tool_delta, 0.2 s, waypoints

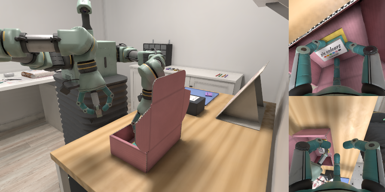R -155 254 536, 16 99 -2, -32 7 95, 35, tips 0 -25 133, 22 13 133, -22 13 133. L 23 352 566, 0 100 0, 59 0 81, 60, tips 0 34 146, 35 -21 147, -34 -20 147. Base. Camera 396, 0 33 94, 100 -1 0

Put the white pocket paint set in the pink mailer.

R500501499500499500499t500499500i501501499m500500500 L501500467500500501499t500502500i497501500m501501499 B500500500
